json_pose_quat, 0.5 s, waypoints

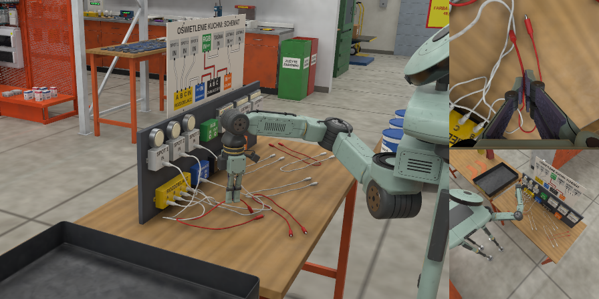R 700 -13 84, 0 0 -100, -71 70 0, 3. Base. Camera 118 1287 729, 40 -86 -32, -90 -44 3
{"arm": {"position": [0.700, -0.013, 0.084], "rotation": [0.002, 0.385, -0.923, 0.000], "gripper": 0.003}, "base": [0.000, 0.000, 0.000]}

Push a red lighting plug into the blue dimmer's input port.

{"arm": {"position": [0.708, -0.005, 0.144], "rotation": [0.002, 0.385, -0.923, 0.001], "gripper": 0.000}}
